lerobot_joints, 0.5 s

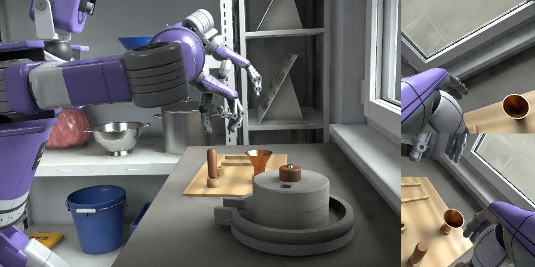R joints 125 34 -82 122 -118 84 -105, 483 -8 179, -1 5 -100, 97 26 0, 43, tips 15 18 124, 24 76 125, 6 76 125, -10 40 66. L joints 114 47 -57 110 66 -93 54, 550 157 242, -2 -8 -100, -100 5 2, 92, tips 15 7 124, 21 -101 125, 4 -100 125, -12 -101 121. Torso joints 353. Base. Camera 387 -1031 373, 4 98 -20, 100 -6 -5
{"right_j1.pos": 124.9, "right_j2.pos": 34.0, "right_j3.pos": -82.0, "right_j4.pos": 122.4, "right_j5.pos": -117.6, "right_j6.pos": 83.9, "right_j7.pos": -105.2, "right_grip.pos": 45, "right_thumb_x.pos": 15.1, "right_thumb_y.pos": 17.8, "right_thumb_z.pos": 124.5, "right_index_x.pos": 23.7, "right_index_y.pos": 76.0, "right_index_z.pos": 125.2, "right_middle_x.pos": 6.1, "right_middle_y.pos": 76.4, "right_middle_z.pos": 125.3, "right_ring_x.pos": -9.9, "right_ring_y.pos": 40.3, "right_ring_z.pos": 65.9, "left_j1.pos": 114.2, "left_j2.pos": 47.4, "left_j3.pos": -57.0, "left_j4.pos": 110.5, "left_j5.pos": 66.5, "left_j6.pos": -93.3, "left_j7.pos": 53.7, "left_grip.pos": 96, "left_thumb_x.pos": 15.1, "left_thumb_y.pos": 6.5, "left_thumb_z.pos": 124.3, "left_index_x.pos": 21.0, "left_index_y.pos": -100.8, "left_index_z.pos": 125.0, "left_middle_x.pos": 3.9, "left_middle_y.pos": -100.4, "left_middle_z.pos": 124.9, "left_ring_x.pos": -12.4, "left_ring_y.pos": -100.7, "left_ring_z.pos": 121.3, "t1.pos": 352.7, "forward.pos": 0.0, "left.pos": 0.0, "turn_left.pos": 0.0}

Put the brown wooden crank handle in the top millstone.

{"right_j1.pos": 122.6, "right_j2.pos": 22.6, "right_j3.pos": -86.4, "right_j4.pos": 119.9, "right_j5.pos": -123.1, "right_j6.pos": 85.0, "right_j7.pos": -101.8, "right_grip.pos": 46, "right_thumb_x.pos": 15.2, "right_thumb_y.pos": 17.3, "right_thumb_z.pos": 124.5, "right_index_x.pos": 23.6, "right_index_y.pos": 76.2, "right_index_z.pos": 125.8, "right_middle_x.pos": 6.1, "right_middle_y.pos": 76.6, "right_middle_z.pos": 125.4, "right_ring_x.pos": -9.9, "right_ring_y.pos": 40.3, "right_ring_z.pos": 66.0, "left_j1.pos": 110.1, "left_j2.pos": 64.5, "left_j3.pos": -51.4, "left_j4.pos": 113.7, "left_j5.pos": 71.1, "left_j6.pos": -91.1, "left_j7.pos": 42.3, "left_grip.pos": 96, "left_thumb_x.pos": 15.1, "left_thumb_y.pos": 6.5, "left_thumb_z.pos": 124.3, "left_index_x.pos": 21.0, "left_index_y.pos": -100.9, "left_index_z.pos": 125.0, "left_middle_x.pos": 3.9, "left_middle_y.pos": -100.5, "left_middle_z.pos": 124.9, "left_ring_x.pos": -12.3, "left_ring_y.pos": -100.1, "left_ring_z.pos": 121.9, "t1.pos": 352.7, "forward.pos": 0.0, "left.pos": 0.0, "turn_left.pos": 0.0}
